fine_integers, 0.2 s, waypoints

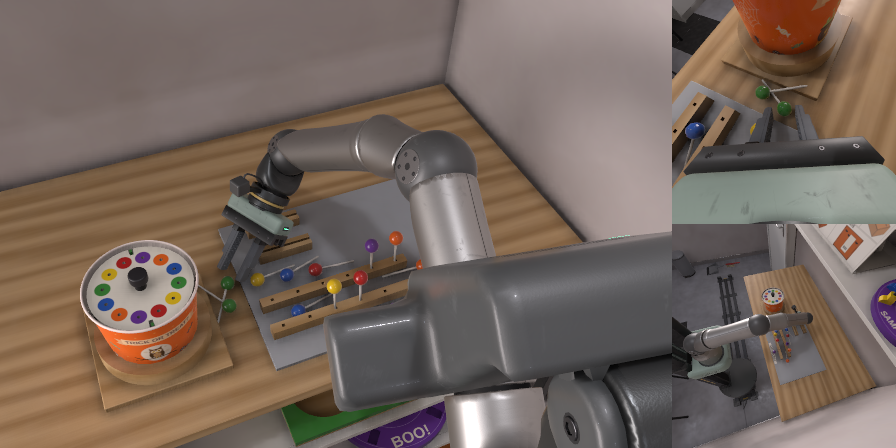R 605 140 35, -35 61 -71, 87 50 0, 32. Camera -118 286 944, 61 -28 -74, -39 -92 3
60464,14024,3550,-12135,-20905,-5035,3153

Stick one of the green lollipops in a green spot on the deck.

60252,14550,2950,-12095,-20999,-5054,3153
